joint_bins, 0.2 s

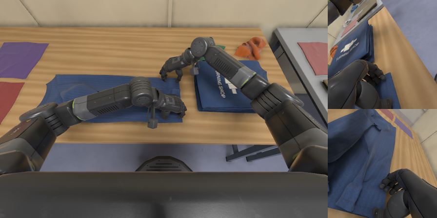R joints 57 22 -60 72 81 -64 -45, 527 -36 827, 1 2 -100, 17 99 2, 44, tips 15 18 124, 21 76 125, 4 76 126, -13 77 122, -27 78 110. L joints 48 28 -72 115 54 -63 -3, 327 -38 825, 1 -1 -100, -18 98 -1, 43, tips 15 -18 125, 21 -76 126, 4 -76 125, -12 -76 122, -28 -79 110. Torso joints 302. Base. Head 0 60. Camera 75 0 1374, 47 0 -88, 0 -100 0

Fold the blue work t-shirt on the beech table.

127 128 128 127 128 129 126 117 128 128 128 128 128 128 128 128 128 128 128 128 128 128 128 127 128 127 127 127 130 127 116 128 128 128 128 128 128 128 128 128 128 128 128 128 128 128 128 128 128 128 128 128
